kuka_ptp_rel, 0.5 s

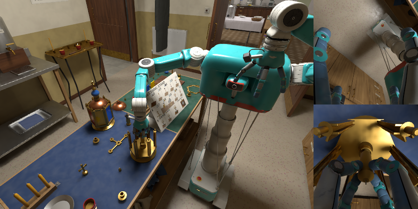R joints 63 62 -70 80 -94 78 71, 514 -385 957, 0 -1 -100, -77 64 0, 18, tips 0 -15 122, 15 0 123, 0 16 123, -16 0 123. L joints 114 35 -59 75 -67 115 -17, 414 67 1359, 0 0 -100, 0 -100 0, 126, tips 0 73 123, 73 0 123, 0 -73 123, -73 0 123. Torso joints 543. Base. Camera 1020 7 1645, -69 -40 -60, -50 87 -1

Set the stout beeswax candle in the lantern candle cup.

R: PTP_REL {A1 -0.97, A2 -0.82, A3 -0.36, A4 -0.94, A5 -0.66, A6 -1.22, A7 -0.31}
R: GRIP(3.1)
